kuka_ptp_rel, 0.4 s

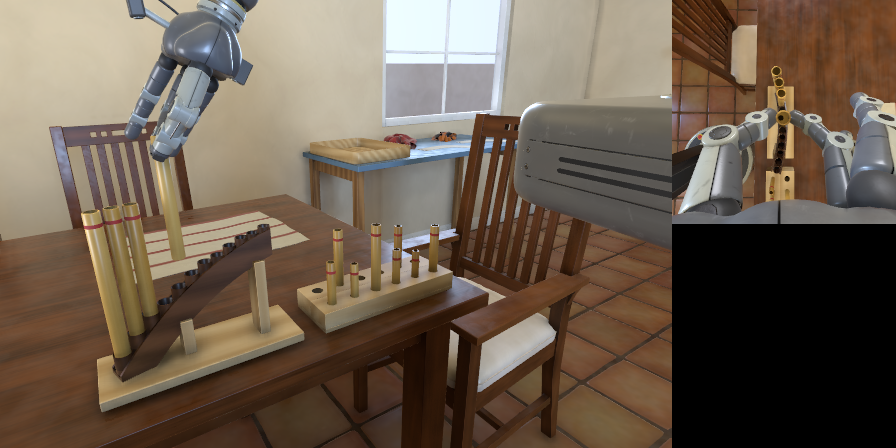R joints 3 42 55 103 -21 38 28, 455 478 338, -10 51 -85, 98 18 0, 13, tips 0 -21 175, 30 95 176, 0 16 178, -30 95 176. Torso joints 865. Camera -145 426 402, 90 -28 -32, -31 -95 -3

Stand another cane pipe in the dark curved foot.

PTP_REL {A1 -4.72, A2 3.48, A3 -3.08, A4 -1.71, A5 -0.70, A6 -2.61, A7 0.48}
GRIP(0.4)
